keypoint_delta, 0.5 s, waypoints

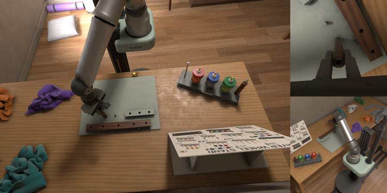R -266 735 320, 0 100 0, -41 0 -91, 20. Base. Camera 833, -6 88 47, 100 6 0

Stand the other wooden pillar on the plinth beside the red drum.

R501485501496500490505500510 B500500500
